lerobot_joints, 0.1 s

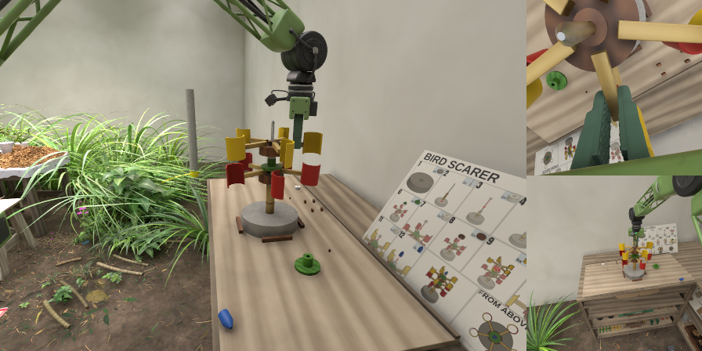R joints -3 38 84 0 57 -151, 934 54 251, -1 1 -100, 43 90 0, 11. Torso joints 591. Base. Camera 616 -593 413, 31 90 -32, 95 -32 3
{"j1.pos": -3.4, "j2.pos": 38.5, "j3.pos": 84.4, "j4.pos": 0.4, "j5.pos": 57.5, "j6.pos": -151.0, "grip.pos": 10, "t1.pos": 591.2, "forward.pos": 0.0, "left.pos": 0.0, "turn_left.pos": 0.0}

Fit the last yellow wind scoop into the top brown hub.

{"j1.pos": -3.5, "j2.pos": 38.5, "j3.pos": 84.3, "j4.pos": 0.3, "j5.pos": 57.6, "j6.pos": -152.0, "grip.pos": 0, "t1.pos": 591.2, "forward.pos": 0.0, "left.pos": -0.1, "turn_left.pos": 0.0}
